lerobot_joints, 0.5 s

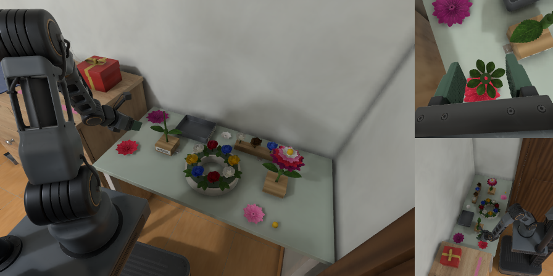R joints -29 26 131 -102 36 -38, 477 112 138, 66 -28 -70, -34 -94 6, 59. Torso joints 511. Camera -111 -340 720, 71 16 -69, 26 -96 5
{"j1.pos": -29.4, "j2.pos": 25.6, "j3.pos": 130.7, "j4.pos": -101.8, "j5.pos": 35.6, "j6.pos": -38.1, "grip.pos": 63, "t1.pos": 511.5}

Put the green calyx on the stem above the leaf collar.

{"j1.pos": -23.4, "j2.pos": 10.6, "j3.pos": 125.9, "j4.pos": -72.6, "j5.pos": 36.1, "j6.pos": -69.4, "grip.pos": 60, "t1.pos": 511.4}
